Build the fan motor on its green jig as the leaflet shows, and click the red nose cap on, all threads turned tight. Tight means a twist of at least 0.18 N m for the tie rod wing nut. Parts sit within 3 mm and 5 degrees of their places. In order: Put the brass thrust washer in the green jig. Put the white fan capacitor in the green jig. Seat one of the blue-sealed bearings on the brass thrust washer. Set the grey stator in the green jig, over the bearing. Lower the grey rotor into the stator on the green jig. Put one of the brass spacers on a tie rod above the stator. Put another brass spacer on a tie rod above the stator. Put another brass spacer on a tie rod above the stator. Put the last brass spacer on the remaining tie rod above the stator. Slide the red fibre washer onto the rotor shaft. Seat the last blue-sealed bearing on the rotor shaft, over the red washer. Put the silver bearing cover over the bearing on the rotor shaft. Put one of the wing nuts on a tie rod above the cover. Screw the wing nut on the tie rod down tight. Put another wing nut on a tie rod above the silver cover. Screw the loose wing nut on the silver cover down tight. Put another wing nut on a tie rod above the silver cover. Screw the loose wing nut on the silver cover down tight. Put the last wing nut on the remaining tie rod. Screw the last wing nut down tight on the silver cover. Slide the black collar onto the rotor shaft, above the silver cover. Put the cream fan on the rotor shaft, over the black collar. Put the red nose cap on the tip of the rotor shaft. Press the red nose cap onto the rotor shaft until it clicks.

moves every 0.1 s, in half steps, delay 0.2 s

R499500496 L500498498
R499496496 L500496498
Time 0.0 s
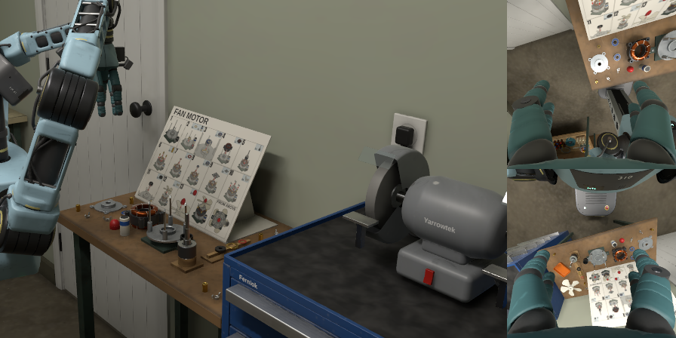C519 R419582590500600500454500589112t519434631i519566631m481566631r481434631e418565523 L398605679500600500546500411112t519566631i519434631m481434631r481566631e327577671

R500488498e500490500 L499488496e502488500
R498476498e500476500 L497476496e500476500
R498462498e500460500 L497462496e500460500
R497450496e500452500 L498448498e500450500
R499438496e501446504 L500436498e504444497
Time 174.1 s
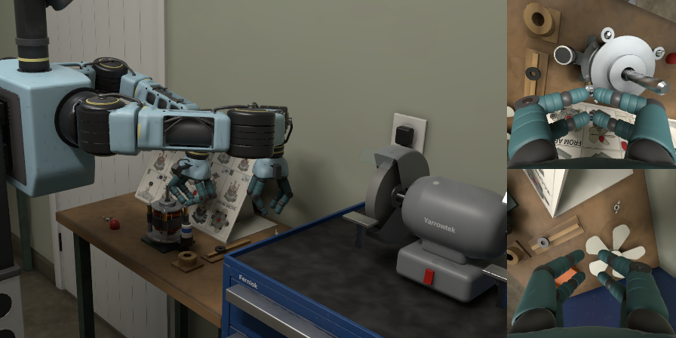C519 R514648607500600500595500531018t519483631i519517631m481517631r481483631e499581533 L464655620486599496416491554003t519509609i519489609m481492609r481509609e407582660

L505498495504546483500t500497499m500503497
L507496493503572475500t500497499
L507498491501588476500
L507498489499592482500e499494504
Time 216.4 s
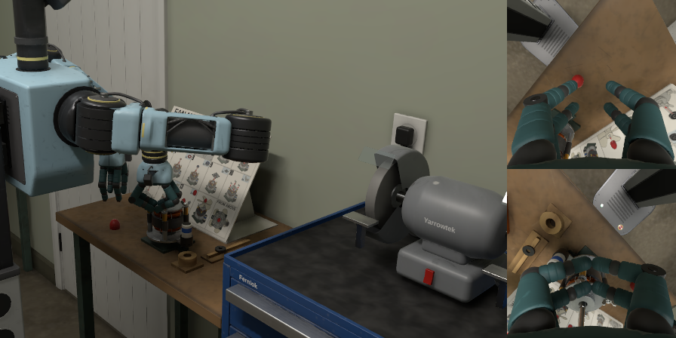C519 R446651599500600501400500505000t519494609i519508609m481507609r481493609e498587543 L412656644500600500505500600038t519527631i519473632m481473632r481527631e355577689

R503504534i500497498
R521502535
R552500523
R576502505
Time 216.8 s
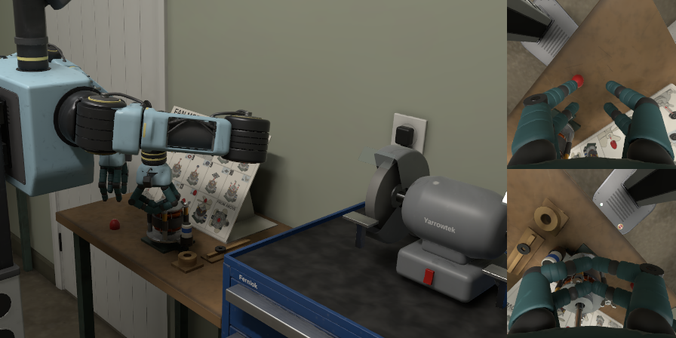C519 R445653601500600500400500505000t519495609i519507609m481506609r481494608e498588547 L412656644500600500505500600038t519527631i519473632m481473632r481527631e355577689

R566504479m500497498r500500501
R538502456t500501499
R501498449
R473498455
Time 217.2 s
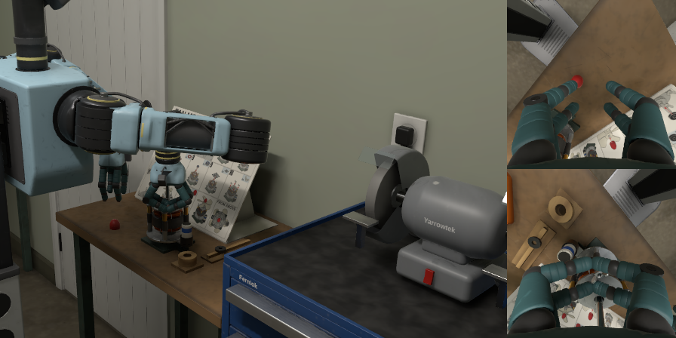C519 R454653604500600500400500505000t519495609i519507609m481507610r481495608e498587541 L412656645500600500504500600038t519527631i519473632m481473632r481527631e355577689

R443500472i500498498m500498498r500500499e497504519
R426504492r500501499e493506553
R434502519
R461502540
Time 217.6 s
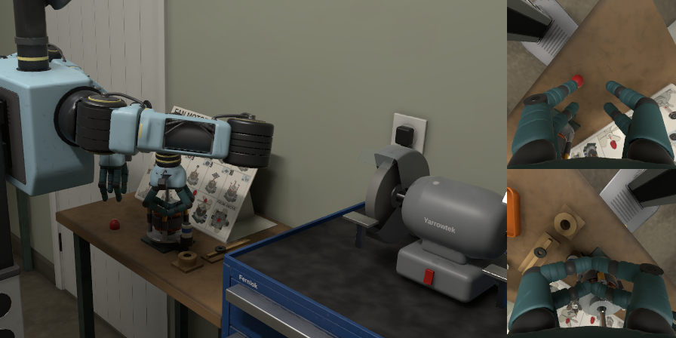C519 R453653597500600501400500505000t519494609i519507609m481505607r481493609e499587537 L412656644500600500505500600038t519527631i519473632m481473632r481527631e355576689

R493498548t500501499
R520498542i500499499
R550500525500498500500
R572502506
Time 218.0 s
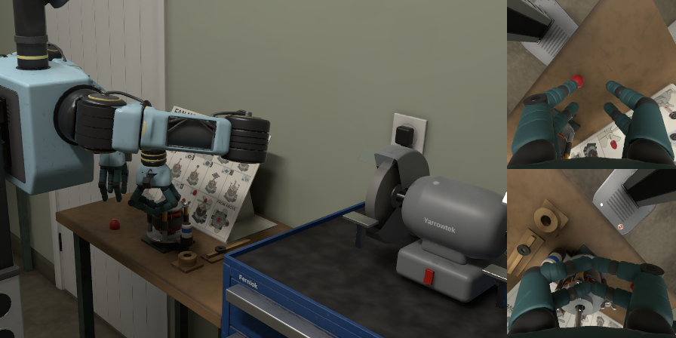C519 R445653601500600500400500505000t519494609i519507609m481506608r481493608e497588546 L412656644500600500505500600038t519527631i519473632m481473632r481527631e356576689

R566504483r500499501
R543502462m500498499
R507500451
R481498450
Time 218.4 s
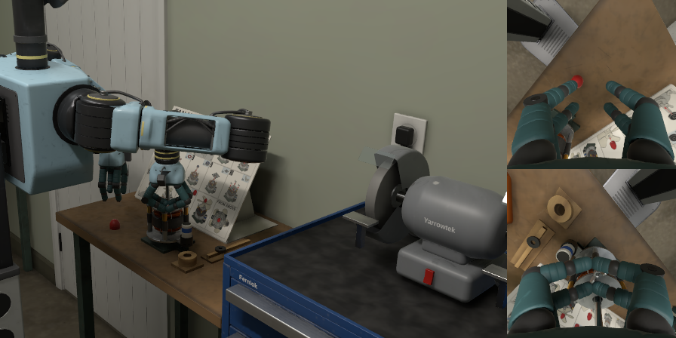C519 R455653603500600500400500504000t519494609i519507609m481508609r481494607e499587540 L412656645500600500504500600038t519527631i519473632m481473632r481527631e356576689

R451500467
R431502485
R435504509
R453502527m500501501
